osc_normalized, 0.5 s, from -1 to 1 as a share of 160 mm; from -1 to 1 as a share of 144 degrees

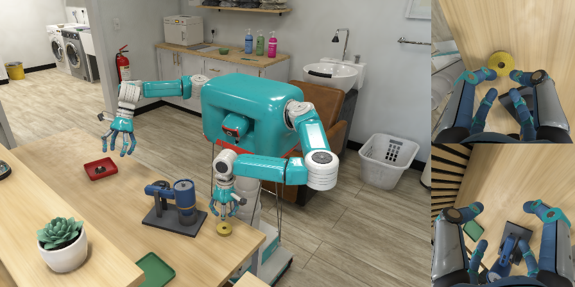R 576 -186 263, 45 7 -89, -88 21 -42, 77, tips 0 -45 123, 46 0 123, 0 46 123, -45 0 123. L 425 201 85, 3 -2 -100, 79 61 1, 30, tips 0 22 123, 22 0 123, 0 -21 123, -21 0 123. Base. Camera 1053 734 819, -65 -59 -48, -67 75 -1

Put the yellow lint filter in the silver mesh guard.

[0.000, 0.000, 0.000, 0.000, 0.000, 0.000, -0.25, 0.000, -0.016, 0.005, 0.008, 0.000, -0.001, 0.000, 0.009, 0.003, -0.009, 0.000, 0.003, -0.007, 0.015, -0.080, 0.004, 0.011, 0.000, 0.50, 0.000, 0.018, -0.002, 0.016, 0.000, 0.003, 0.000, -0.016, 0.001, -0.015, 0.000, 0.000, 0.000, 0.000, 0.000]
